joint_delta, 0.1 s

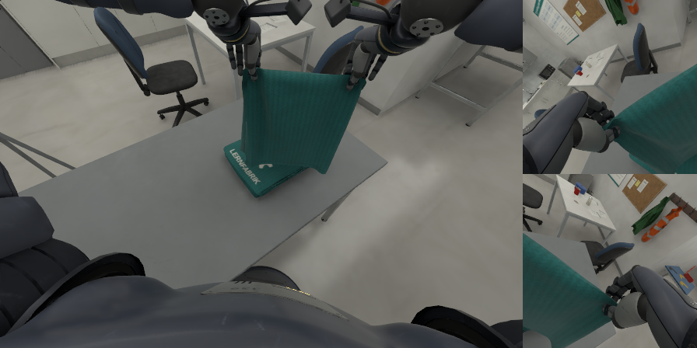R joints 120 41 -101 115 71 -77 76, 545 -126 1234, 13 -1 -99, 99 1 13, 3, tips 14 40 123, 21 59 126, 4 58 125, -12 54 123, -27 54 109. L joints 129 34 -112 113 75 -70 83, 545 95 1234, 13 1 -99, -99 0 -13, 2, tips 22 -43 123, 23 -62 126, 4 -58 125, -13 -53 122, -27 -55 110. Torso joints 782. Base. Head 8 57. Camera 120 10 1480, 53 8 -84, 15 -99 0

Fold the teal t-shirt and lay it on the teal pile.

R501497500500500497502497t505528487i500481492m501492496r500498498l500501500 L501505500503499501499498t497475487i497520492m501507497r500500500l500500500 B503500468
